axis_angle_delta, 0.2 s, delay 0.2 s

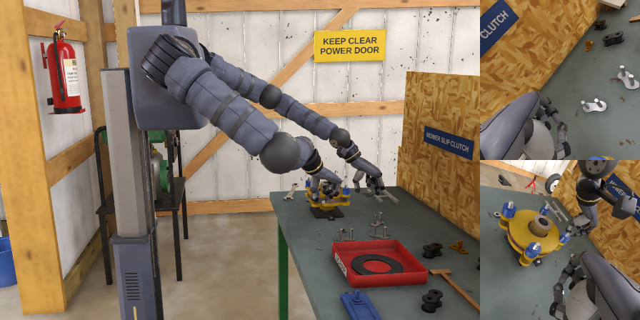R 485 60 92, 0 0 -100, 86 52 0, 5, tips 18 32 107, 18 59 109, 7 44 65, -10 42 57, -22 42 52. L 658 167 75, 1 0 -100, -95 32 -1, 5, tips 18 -32 107, 18 -59 108, 6 -45 65, -10 -42 58, -22 -41 53. Base. Camera 254 -1214 553, -3 97 -24, 100 2 -3

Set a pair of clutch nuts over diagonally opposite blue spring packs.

right position: -0.4 2.7 5.2; rotation: -0.02 0.03 1.00 12.7; gripper: 0.0; thumb: 0.1 0.4 -0.2; index: 0.1 -0.5 -0.3; middle: 0.0 0.0 0.1; ring: 0.0 0.0 0.0; little: 0.0 0.0 0.0
left position: -1.6 1.6 6.3; rotation: -0.01 -0.18 0.98 0.6; gripper: 0.0; thumb: -0.1 -0.4 -0.2; index: 0.1 0.6 -0.3; middle: 0.0 0.0 0.0; ring: 0.0 0.0 0.0; little: 0.1 0.0 0.0
base: 0.0 0.0 0.0
